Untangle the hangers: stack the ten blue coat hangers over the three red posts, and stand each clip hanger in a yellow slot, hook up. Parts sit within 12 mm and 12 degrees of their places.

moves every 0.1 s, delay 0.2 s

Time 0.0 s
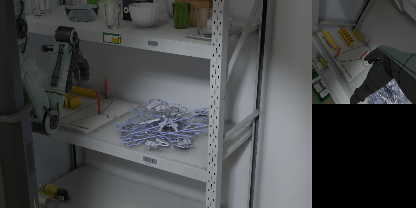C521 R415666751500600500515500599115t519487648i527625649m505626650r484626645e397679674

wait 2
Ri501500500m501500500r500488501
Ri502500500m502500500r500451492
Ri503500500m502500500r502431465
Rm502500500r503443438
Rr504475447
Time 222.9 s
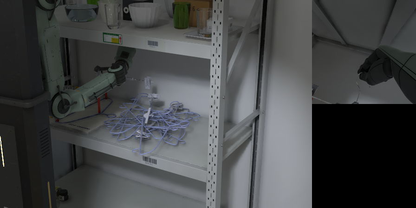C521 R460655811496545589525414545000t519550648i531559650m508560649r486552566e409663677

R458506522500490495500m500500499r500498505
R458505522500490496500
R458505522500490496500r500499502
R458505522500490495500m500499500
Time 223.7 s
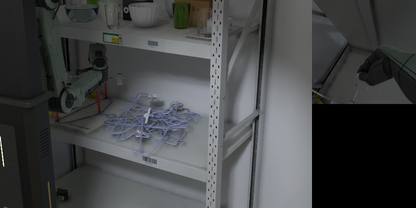C521 R421660830477548585498413549000t519549648i531559650m508561650r487550572e411661687

R461514521497489495500
R460518521496488496500
R459520521495487496500m500499499
R459521521495487495500
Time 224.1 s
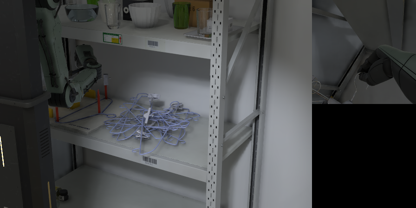C521 R402666840467553578484415550000t519549648i531559650m508561650r487550573e411659698

R460521521495487495500
R462520520495488495500
R466517518496489496500
R473513514497491496500
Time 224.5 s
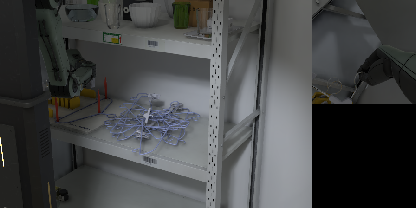C521 R384676849457561567468420551000t519549648i531559650m508561649r487550573e411654713

R484508509497495497500
R493503504498498499500
R498501501
hold
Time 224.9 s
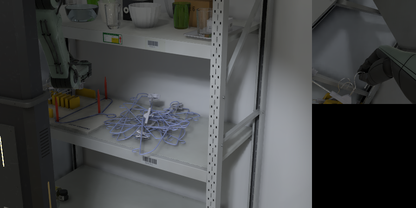C521 R375681853453565561460424551000t519549648i531559650m508561649r487550573e410649722

hold
hold
hold
hold
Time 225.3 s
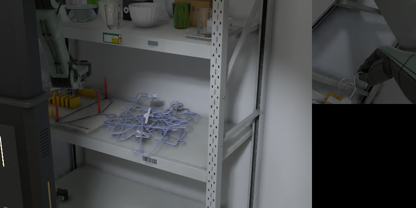C521 R375681853453565560460424551000t519549648i531559650m508561649r487550573e410649722

hold
Rt501503499i499498499
hold
Rt501502499i500499500
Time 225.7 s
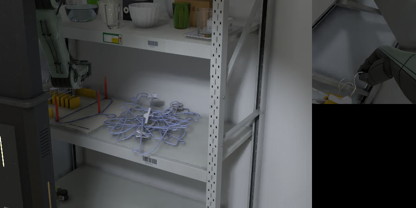C521 R375681853453565561460424551000t519549648i531559650m508561649r487550573e410649722

Rt501506498i500499499m500497499
R500499500t502512496i499496498m500495498r500500499
Rt502514495i498493497m500494497r500501497e500503500
Re500510498
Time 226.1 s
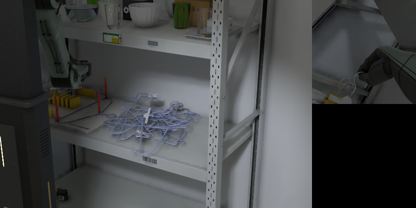C521 R375681853453565561460424551000t519549648i531559649m508560649r487550573e410649722

Rm499494497r500501497e500516497
Rt502513496r500501498e500518497
Rr500501498e500517498
Rt501510497i498495498m500496498r500501498e500514499
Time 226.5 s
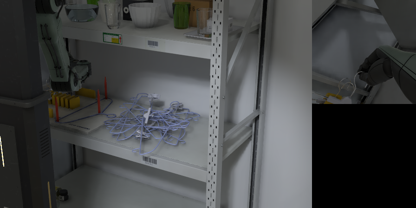C521 R375681853454565561460424551000t519550647i531558649m508560649r486551569e410655721

R500500499t500501500i499499500m500499500r500501497e500510499
Rt500500499i499500500m499500500r500500501e500505500
Rm500499500r500498503
Ri500498499r500498505
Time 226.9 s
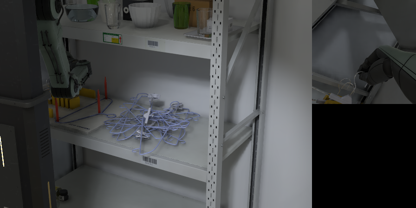C521 R375681853453565560460424551000t519549648i531559650m508560650r486552567e410660720

Rt501507498i500498499m500497499r500499504
Rt502514496i499496498m499495497r500500501
Rt503516495i498495498m500494497r500501498
R501502500500498500500r500501497
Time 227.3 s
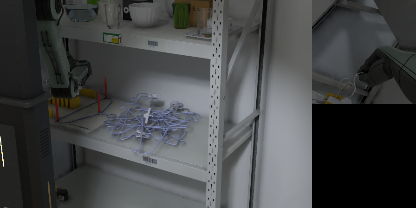C521 R375681853453565560460424551000t518548648i531556649m507559649r486550572e410660720

R501504501500496500500
R501507501500493500500t502514496i499496499r500501498
R501510501500491500500t502509497i499498499m499497498
R501513501500493500500t501504499i500501500m499501499
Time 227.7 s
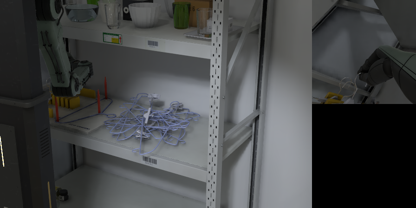C521 R375682853450564558457424548000t519549648i531557649m509559649r486551568e411658724

R501514501500496500500t501508497i498496498m499496498
R500516500t502510497
R500517499t502511497i498494498m500494498
R500516500t502512496i498493498m499494497
